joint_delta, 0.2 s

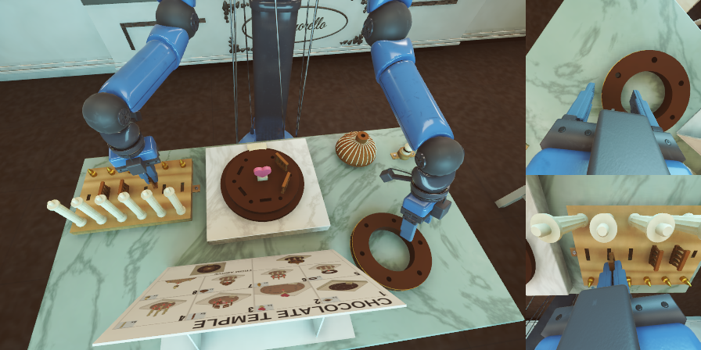R joints 12 13 80 0 -94 -33, 511 -310 73, 0 0 -100, 35 -94 0, 7. L joints 13 22 59 -10 -64 30, 604 371 39, 26 22 -94, 64 -77 0, 66. Torso joints 832. Base. Camera 846 -6 635, -53 -2 -85, -4 100 1

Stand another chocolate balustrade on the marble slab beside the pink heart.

R456487530503479453497 B500500500
